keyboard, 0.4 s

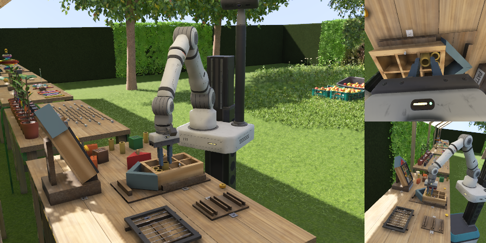R -79 485 1263, 0 100 1, -86 1 -51, 27. Base. Camera 594, -1 25 97, 100 2 0

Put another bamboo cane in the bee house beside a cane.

> d1 f15 z11
